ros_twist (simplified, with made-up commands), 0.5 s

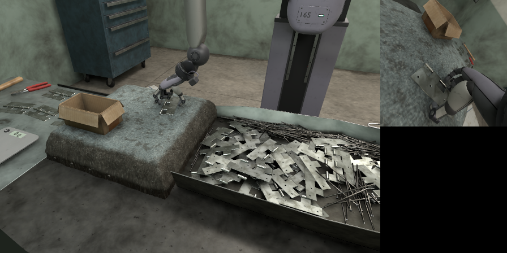R 371 -391 102, 0 0 -100, 25 -97 0, 39, tips 12 4 96, 13 74 96, 5 37 62, -8 34 55. Camera 1054 -22 518, -77 -33 -55, -39 92 0

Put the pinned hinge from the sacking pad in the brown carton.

twist: {linear: {x: -0.001, y: 0.001, z: -0.003}, angular: {x: 0.00, y: 0.00, z: 0.00}}
gripper: {position: 0.030}
thumb: {thumb_x: 0.001, thumb_y: 0.011, thumb_z: -0.010}
index: {index_x: 0.002, index_y: -0.013, index_z: -0.010}
middle: {middle_x: 0.000, middle_y: 0.000, middle_z: 0.000}
ring: {ring_x: 0.000, ring_y: 0.000, ring_z: 0.000}
